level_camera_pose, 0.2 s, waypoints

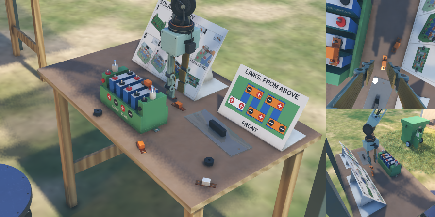R 78 900 1505, -2 100 -1, 72 2 69, 44. Base. Camera 1787, 2 55 84, 100 -3 0
R519725626498600499572502569044 B500500500

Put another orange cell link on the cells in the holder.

R522731627500600499571500570044
